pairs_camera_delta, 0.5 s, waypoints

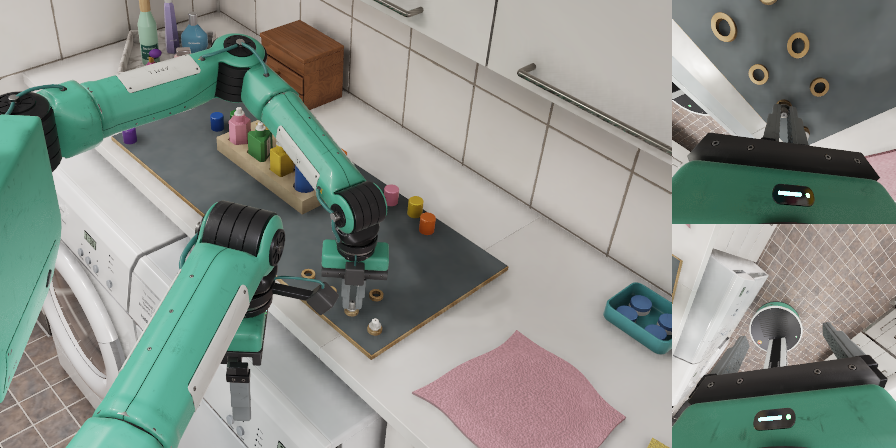R -106 177 1040, -3 78 63, -3 63 -78, 110. L 29 135 1522, -3 77 63, 100 5 -1, 11. Base. Camera 1101, 3 -78 -63

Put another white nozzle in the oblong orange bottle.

R: position x=+0 y=+0 z=+0 | L: position x=+1 y=-47 z=-18 rotation rx=+0.0 ry=+0.1 rz=-0.1 grip=-11 | base forward=+0 left=+0 turn_left=+0.0
